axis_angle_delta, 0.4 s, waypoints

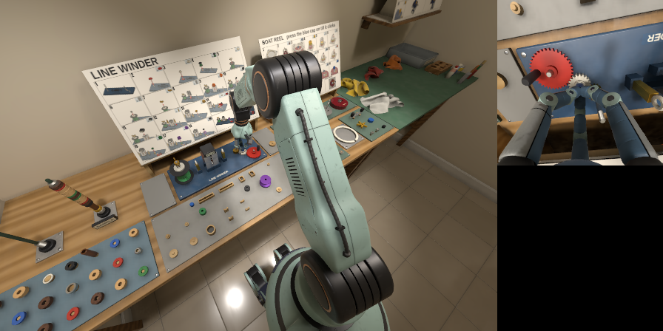R 541 -112 47, 1 0 -100, 63 78 1, 0, tips 0 -6 147, 7 4 147, -7 4 147. Base. Camera 34 171 669, 51 -32 -80, -53 -85 0

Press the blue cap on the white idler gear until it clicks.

position: 0.0 -0.1 -1.3; rotation: 0.06 0.50 -0.86 0.7; thumb: 0.0 0.9 -0.4; index: -0.9 -0.5 -0.5; middle: 0.8 -0.5 -0.5
base: 0.0 0.0 0.0
